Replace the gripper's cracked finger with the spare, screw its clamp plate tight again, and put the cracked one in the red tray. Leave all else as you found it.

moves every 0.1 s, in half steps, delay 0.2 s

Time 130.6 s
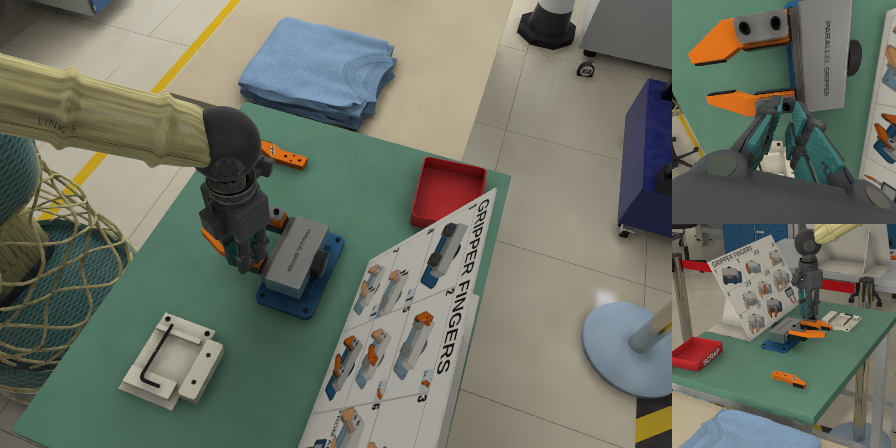C554 R473674361500600500584500446016e367569335

R515500501500382500500e515552443
R513502504499384502500e516552450
R514502507501388503500e517550457
R513502511502388501500e516548463
R510500512502384501500e514546467
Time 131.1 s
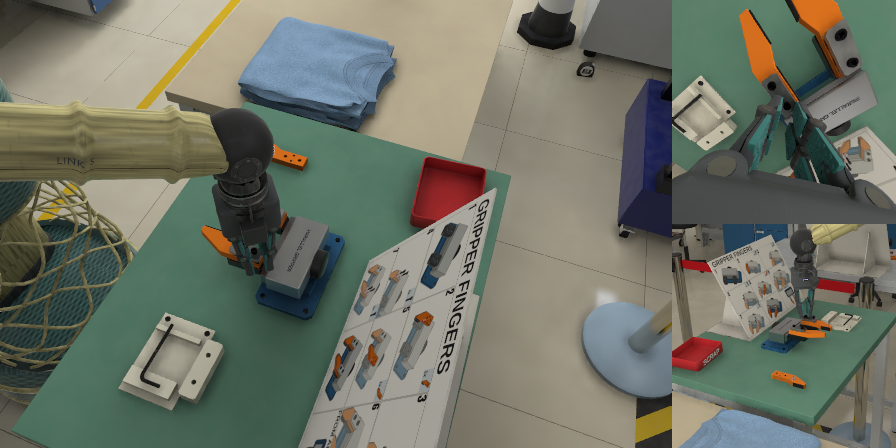C554 R477674361500600500587500550016e371583320

R506500514500384500500e512544470
R504500515500386500500e512542472
R499500515500386500500e511540474
R496500516502386501500e510538476
R495500515502386501500e507536477
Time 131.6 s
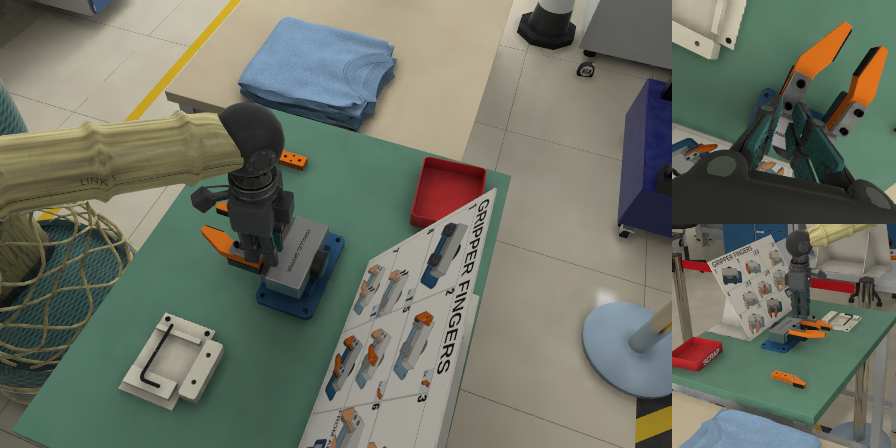C554 R479674364500600500498500600016e374595312

R492502512500386500500e505534476
R488500510500388500500e504534478
R487500509500390500500e504532479
R488500505502392501500e500532478
R487500503502398501500e499528479
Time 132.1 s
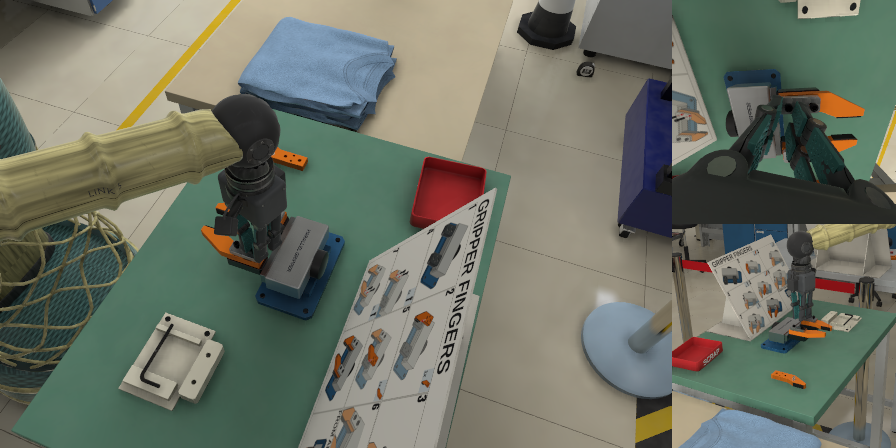C554 R477674367500600500412500548016e376604306

R490500502500422500500e499524484
R494500499500456500484
R500500500500496500500
R504500502500532500500
R511500501500570500500e504480515
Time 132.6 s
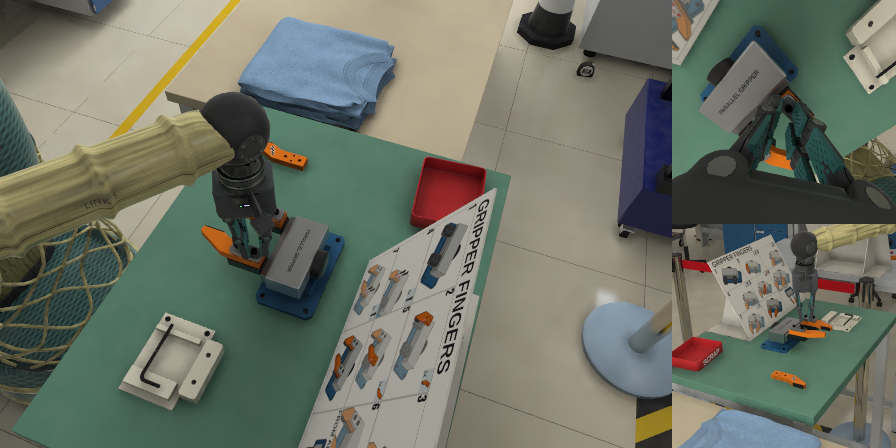C554 R474675368500600500402500482009e375609302

R513500500500596500500e504476520
R516500499498608499500e502470523
R516500495498612499500e501468525
R515500492498612499500e497466523
R512500490498610499500e495464524
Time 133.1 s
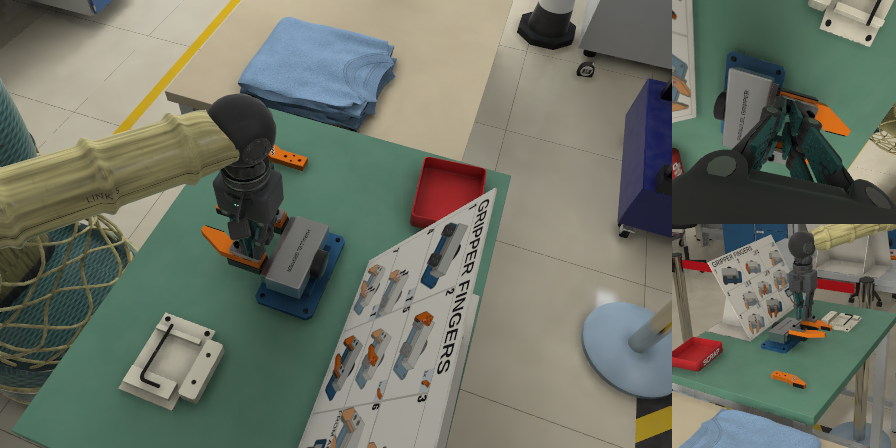C554 R477675367499600500416499554008e376602307

R511500487498612499500e493462523
R509500487496614498500e492462525
R505498485496616498500e489458526
R503498486496616498500e488456530
R498498486496616498500e486452533
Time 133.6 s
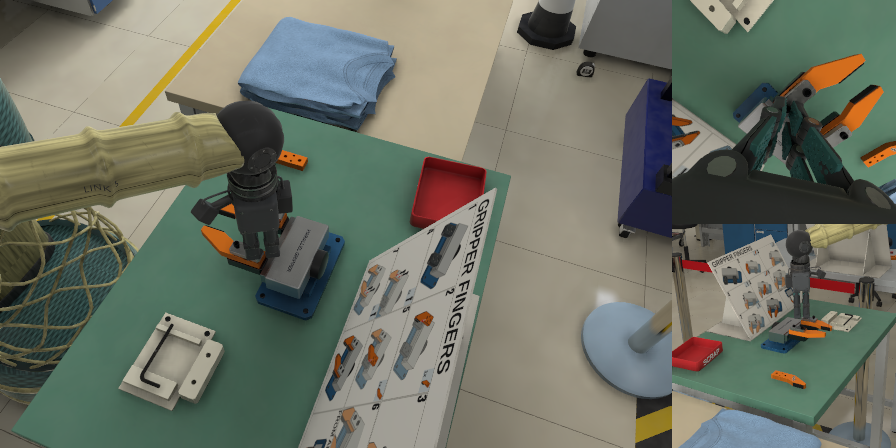C554 R478675364499600501504499600008e374593313

R496498487496618498500e485450535
R493498487498616499500e486450538
R492498489498618499500e485448544
R490498493497618501500e486448551
R489498495497618501500e487448558
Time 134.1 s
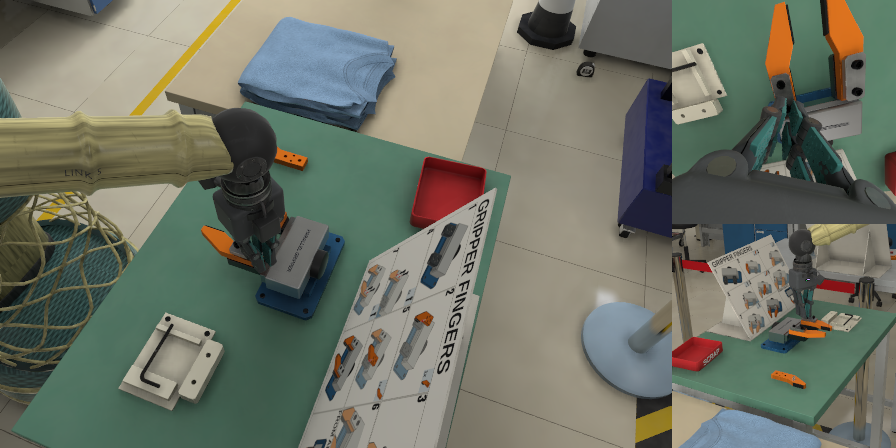C554 R476675361500600501589499545008e370580321

R487498498497616501500e488448565
R488498501497620501500e489448572
R489498504497616501500e493450577
R491498504497588501500e495462564
R496498503497552501510e497472555
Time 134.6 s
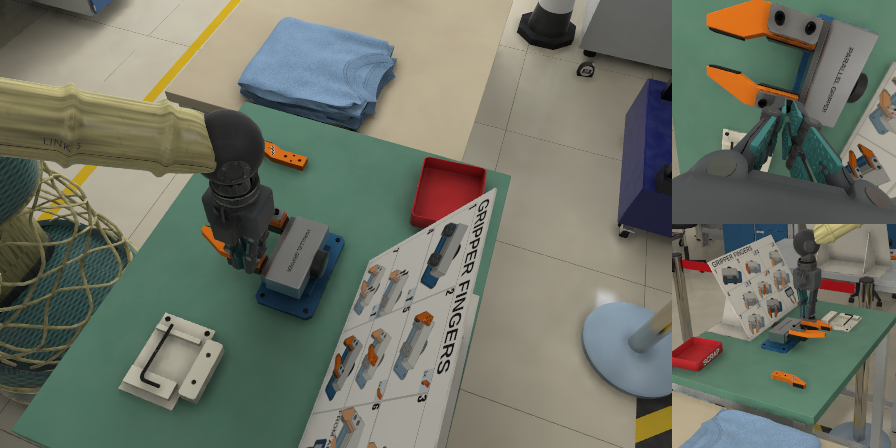C554 R473675362500600501582501443008e367567338

R499498497497512501508
R502498496498474499500
R507500495500432500500
R511500492500398500500e508542430
R514500494499382502500e511552420
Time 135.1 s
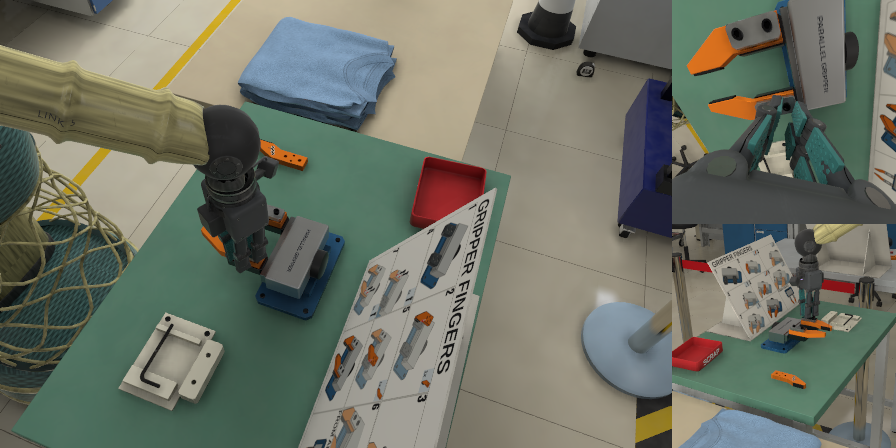C554 R472674362501600500572500430016e367566341

R515502496501382503500e513554428
R515502501502384501500e514552440
R513500504500384500500e514550449
R513500506500386500500e515548456
R511500510502388501500e514548462
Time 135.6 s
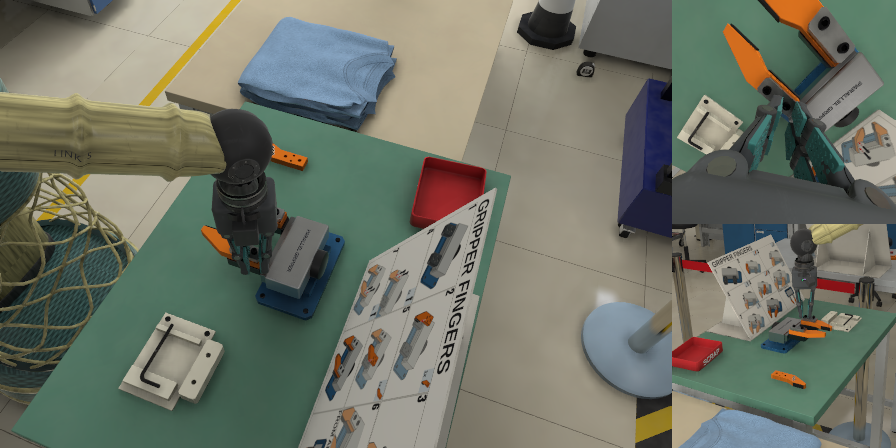C554 R476675361500600500595500530016e370580323

R510502512502386501500e514546467
R507500513500384500500e515544470
R504500515500384500500e514542471
R501500516500386500500e511542474
R496502516500386500500e510540476
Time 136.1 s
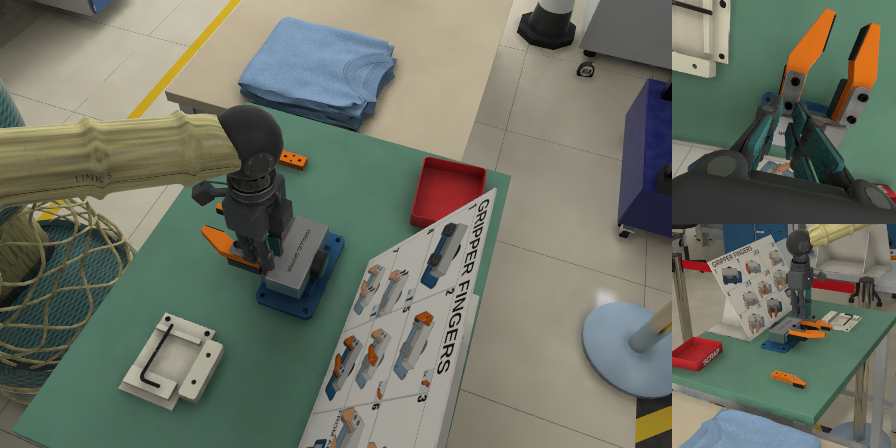C554 R479674363500600500519500598016e374592314

R493502514500386500500e507536477
R492500512502388501500e507534477
R490500511502388501500e504534478
R489500508500390500500e503534477
R487500504500390500500e501534476
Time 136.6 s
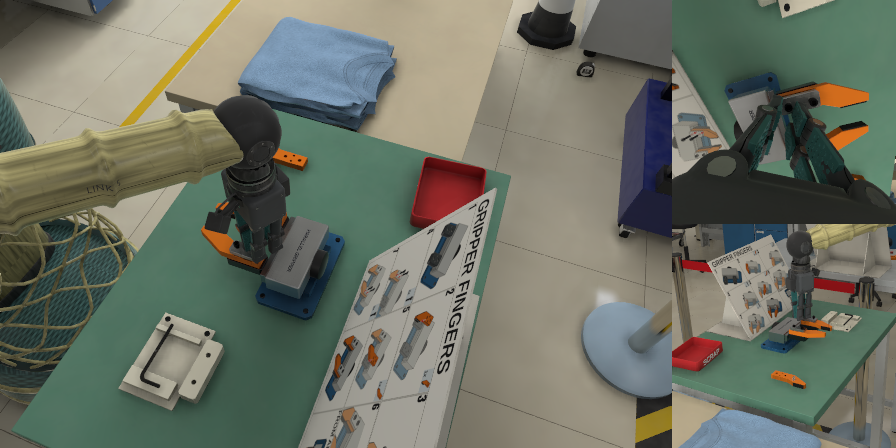C554 R478674367500600500424500565016e375602307

R486500502500396500500e500530478
R490500502500424500500e497522483
R495500502500454500500
R497500501499478502500
hold
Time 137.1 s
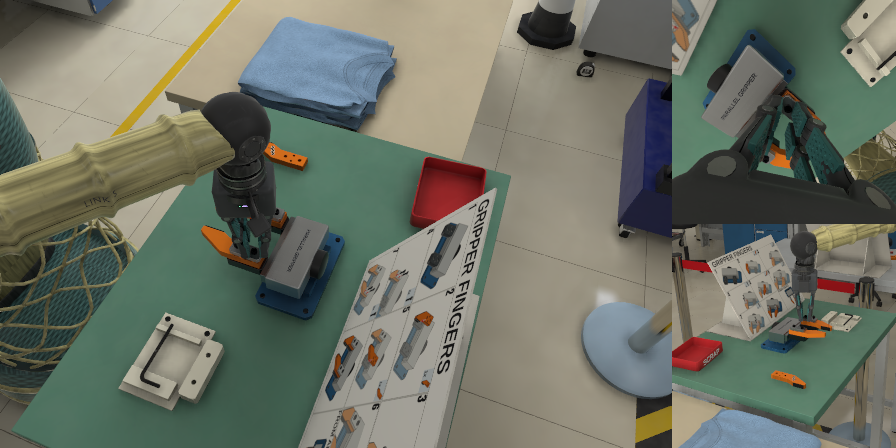C554 R475675368501600500401501485016e375608302

hold
R501500503500516500484
R504500502500536500500
R508498502500568500500e499484511
R514498498501596498500e501478516
